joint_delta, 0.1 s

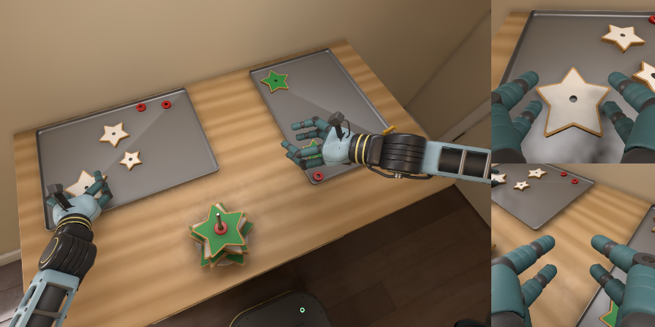R joints 91 69 -93 127 -120 33 -55, 529 -114 133, 66 56 -50, 64 -77 0, 36, tips 19 -26 131, 19 26 131, -19 27 131, -19 -27 131. L joints 60 73 -73 101 -151 34 -30, 635 386 38, 87 3 -50, 4 -100 0, 71, tips 19 44 131, 19 -43 131, -19 -44 131, -19 43 131. Torso joints 623. Base. Camera 270 129 668, 41 -19 -89, -37 -93 4

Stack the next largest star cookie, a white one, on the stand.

R500500500500500500500499t500499500i500500500m500500500r500500501 L492497500496488496509501t500500500i500500500m500500500r500501500 B500500500
